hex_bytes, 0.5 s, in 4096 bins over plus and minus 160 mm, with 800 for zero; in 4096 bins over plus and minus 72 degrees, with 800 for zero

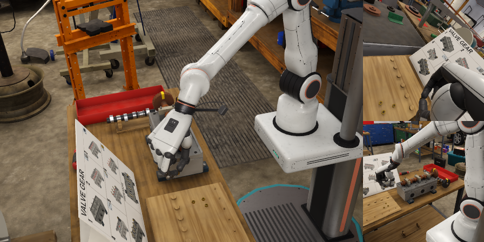R -59 840 957, 1 100 2, -65 2 -76, 0, tips 25 54 154, 26 78 157, 9 62 99, -14 58 88, -30 57 80. Base. Camera 958, -3 56 83, 100 5 0

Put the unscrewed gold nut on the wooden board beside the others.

A087F9A45804800930FFF800800800800800800800800800800800800800800800800800800
